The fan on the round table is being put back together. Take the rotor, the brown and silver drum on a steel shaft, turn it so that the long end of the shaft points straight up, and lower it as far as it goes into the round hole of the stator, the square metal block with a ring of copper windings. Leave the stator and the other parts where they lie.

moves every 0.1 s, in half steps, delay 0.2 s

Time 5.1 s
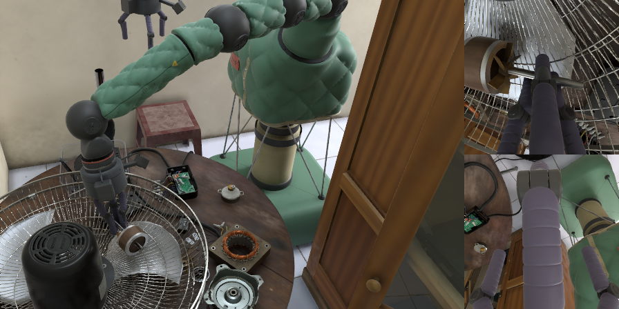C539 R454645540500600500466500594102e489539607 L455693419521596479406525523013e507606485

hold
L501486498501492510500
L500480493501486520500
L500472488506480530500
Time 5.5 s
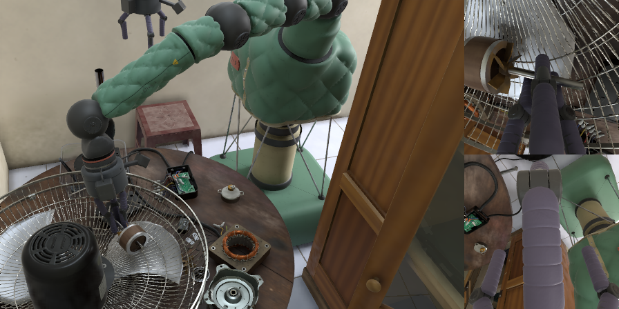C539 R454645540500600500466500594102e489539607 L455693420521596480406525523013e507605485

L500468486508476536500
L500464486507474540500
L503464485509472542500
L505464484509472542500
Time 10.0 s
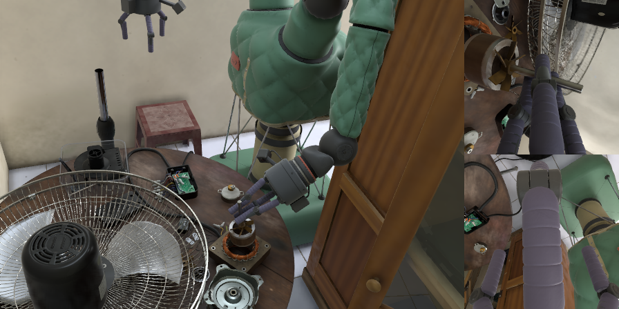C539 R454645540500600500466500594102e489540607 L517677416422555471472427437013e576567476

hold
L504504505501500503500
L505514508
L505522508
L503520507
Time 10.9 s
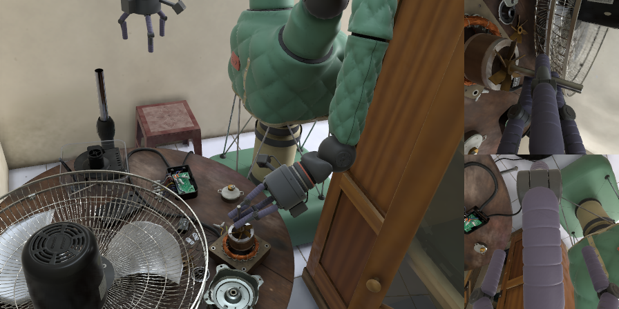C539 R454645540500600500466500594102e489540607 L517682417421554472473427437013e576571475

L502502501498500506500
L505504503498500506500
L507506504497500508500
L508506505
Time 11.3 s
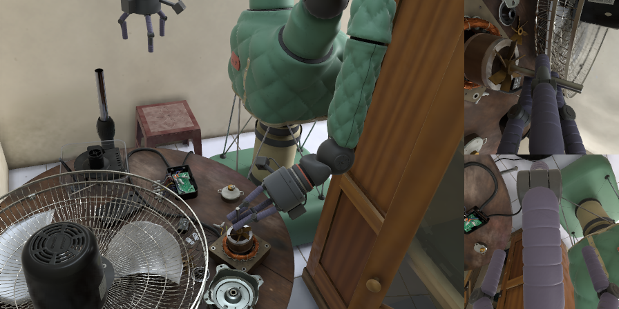C539 R454645540500600500466500594102e489540607 L516683417420553471474427437013e575572474

L507506504
L504504505499500502500
L501502503499500502500
L499500502498500503500
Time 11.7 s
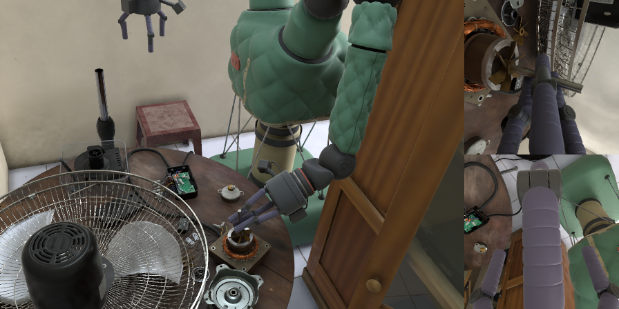C539 R454645540500600500466500594102e489540607 L517685417419550471476425438013e576575473

L502498501497500508500
L503496502496500509500
L505496503497500512500
L505496503495500511500
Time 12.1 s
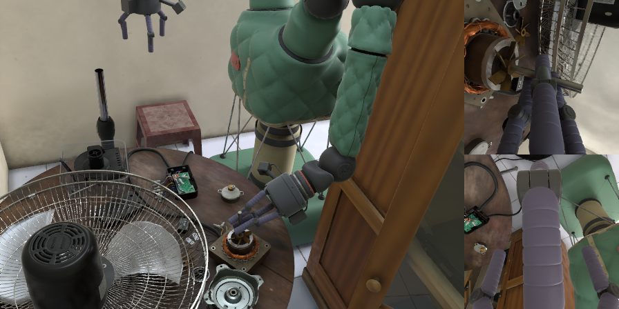C539 R454645540500600500466500594102e489540607 L517686417418549470477424439013e577577472

L507498504495500511500
L507500504496500509500
L507500504497500508500
L505500503
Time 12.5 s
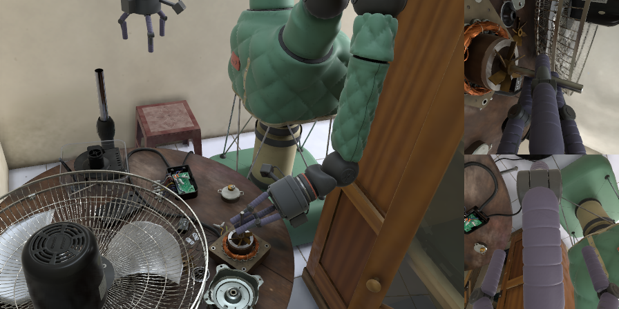C539 R454645540500600500466500594102e489540607 L518686417415543469482422440013e578580472

L504498505
hold
hold
hold
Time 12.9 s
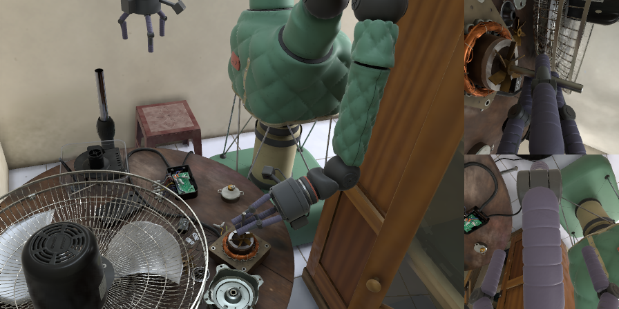C539 R454645540500600500466500594102e489540607 L519687417414540469484421441013e578582471

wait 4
L502500504499500502500
L504506505
L505514503
L503514502
L502512504
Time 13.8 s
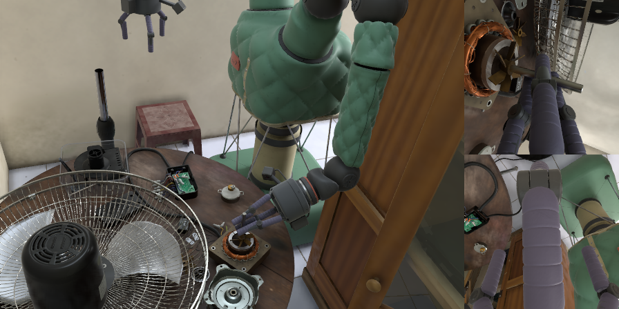C539 R454645540500600500466500594102e489540607 L519688418414539469485420442013e579583471

L502506504
hold
hold
hold
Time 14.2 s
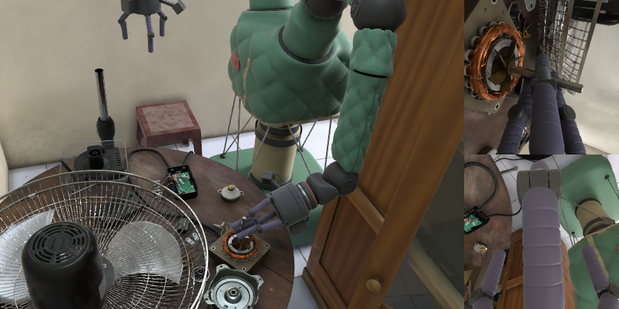C539 R454645540500600500466500594102e489540607 L519691418413539469485420442013e579586470

L502498504502500501513
hold
hold
L501496503
hold
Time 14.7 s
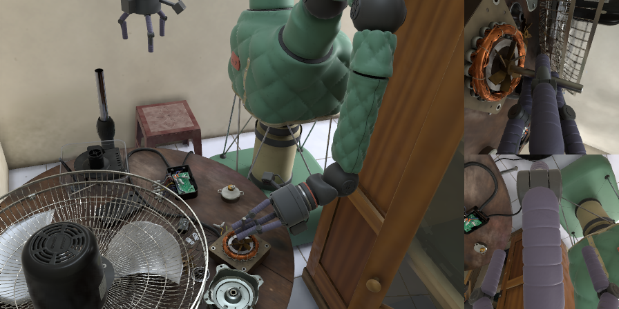C539 R454645540500600500466500594102e489540607 L519691418413539469486420442013e579586470

hold
L503496502
L515488507
L528476511500500500504
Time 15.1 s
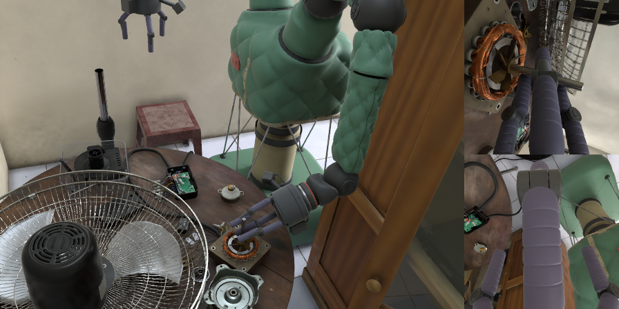C539 R454645540500600500466500594102e489540607 L519691418413539469486420441026e579586470

L541454517
L548434517498500499540
L547414519500502500540
L540402516500502500540
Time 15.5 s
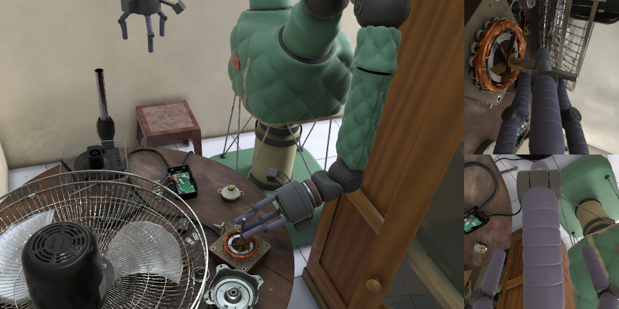C539 R454645540500600500466500594102e489540607 L522688419413539469485420441026e581583471

L532398514500502500540
L522404510500500500540
L515420507500500500535
L508440505
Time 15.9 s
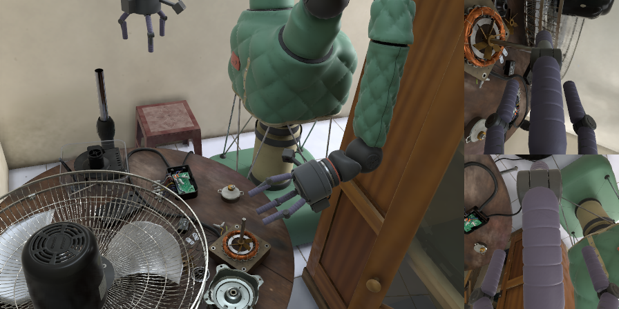C539 R454645540500600500466500594102e489540607 L529675421413539469485420441067e584571477

L505462503
hold
hold
hold
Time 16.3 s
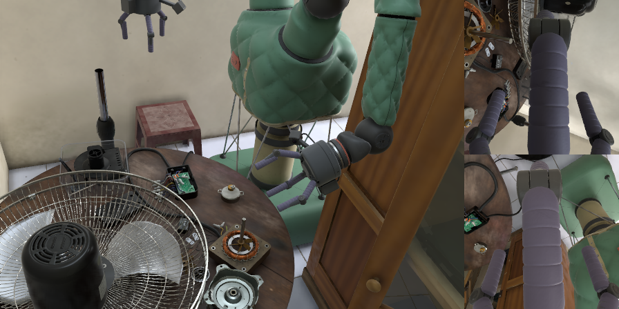C539 R454645540500600500466500594102e489540607 L531664422414539469485421441102e585562481

hold
hold
hold
hold
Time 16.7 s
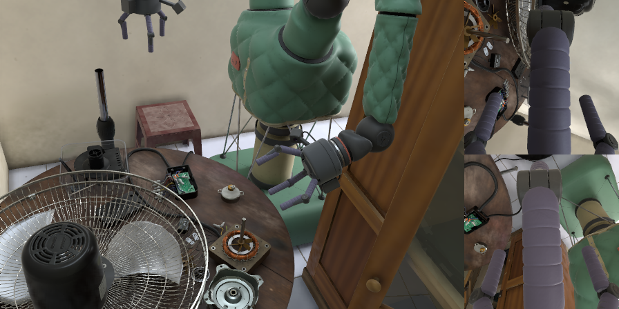C539 R454645540500600500466500594102e489540607 L531663422413539469485421441102e585561482

hold
hold
hold
hold
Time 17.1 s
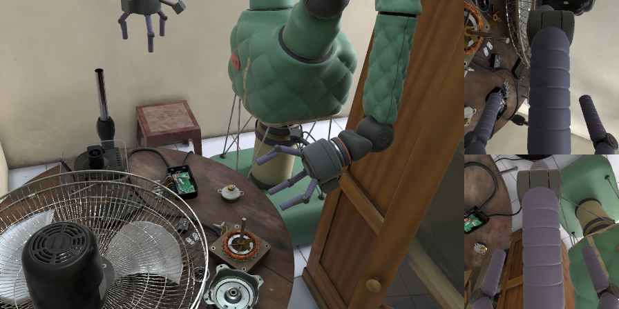C539 R454645540500600500466500594102e489540607 L531663422413539469485420441102e585562482

done
